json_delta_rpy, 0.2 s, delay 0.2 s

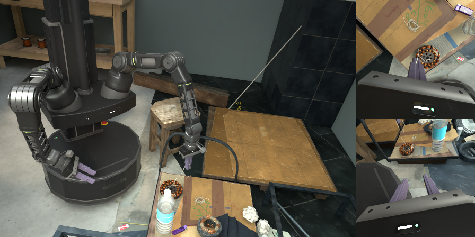R 333 -140 214, 36 68 -65, 88 -47 0, 45. L 519 322 193, -1 0 -100, -11 -99 0, 0. Camera 1296 -472 1212, -63 56 -54, 62 78 9

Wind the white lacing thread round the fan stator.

{"right": {"position": {"x": 0.2, "y": 0.0, "z": 0.5}}, "left": {"position": {"x": 7.5, "y": 18.3, "z": -36.5}, "rotation": {"roll": 0.2, "pitch": 0.3, "yaw": 7.7}}}
